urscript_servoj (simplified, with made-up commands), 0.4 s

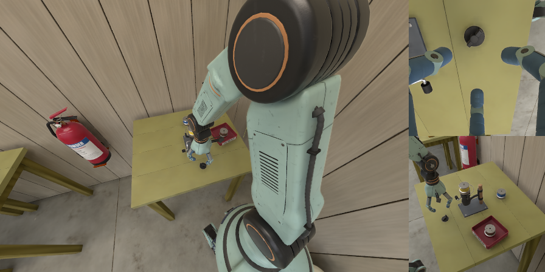R joints 0 12 132 0 29 -132, 333 -1 111, -1 0 -100, -66 75 1, 63, tips 0 -39 146, 34 19 147, -34 20 146. Torso joints 280. Base. Camera 36 170 704, 53 -33 -78, -53 -85 0
servoj([0.0027, 0.2034, 2.3003, 0.0016, 0.5133, -2.2959])
rq_move(143)
set_thumb([0.000, -0.039, 0.146])
set_index([0.034, 0.019, 0.147])
set_middle([-0.034, 0.020, 0.146])
set_torso([0.280])
set_base([0.000, 0.000, 0.0000])

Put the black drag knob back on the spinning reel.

servoj([0.0025, 0.3628, 2.3186, 0.0019, 0.3311, -2.2930])
set_thumb([0.000, -0.040, 0.146])
set_index([0.034, 0.020, 0.147])
set_middle([-0.035, 0.020, 0.147])
